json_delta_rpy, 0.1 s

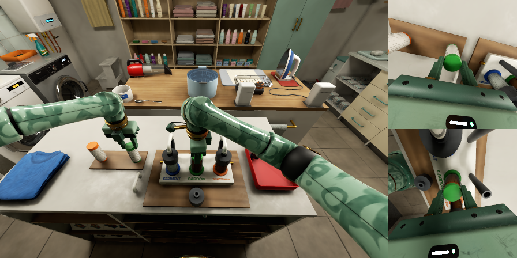R 435 -8 139, 0 -1 -100, 100 7 0, 41. L 499 271 116, 0 0 -100, -1 -100 0, 41. Base. Head 0 45. Camera 124 1 590, 71 0 -71, 1 -100 0

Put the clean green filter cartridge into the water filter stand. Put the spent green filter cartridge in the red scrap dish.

{"right": {"position": {"x": 0.3, "y": 0.1, "z": 9.1}, "grip": 0.28}, "left": {"position": {"x": 0.1, "y": 0.0, "z": 10.2}, "grip": 0.28}}
